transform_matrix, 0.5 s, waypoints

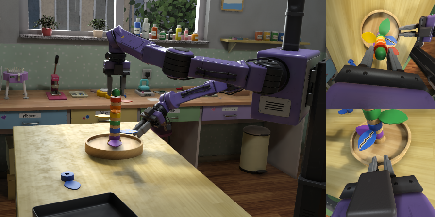R 584 186 54, 30 77 -56, 93 -36 0, 20. L 625 289 234, 0 0 -100, -70 -72 0, 39. Camera -254 1569 543, 45 -86 -23, -88 -47 6
right matrix: 0.200 0.934 0.296 0.584 0.526 -0.357 0.772 0.186 0.827 0.002 -0.563 0.054; gripper: 0.020
left matrix: 0.717 -0.697 0.004 0.625 -0.697 -0.717 -0.003 0.289 0.005 -0.001 -1.000 0.234; gripper: 0.039

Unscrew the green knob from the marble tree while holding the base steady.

right matrix: 0.202 0.935 0.293 0.585 0.538 -0.356 0.764 0.185 0.818 0.003 -0.575 0.047
left matrix: 0.996 -0.089 0.003 0.627 -0.089 -0.996 -0.003 0.289 0.004 0.002 -1.000 0.233; gripper: 0.000
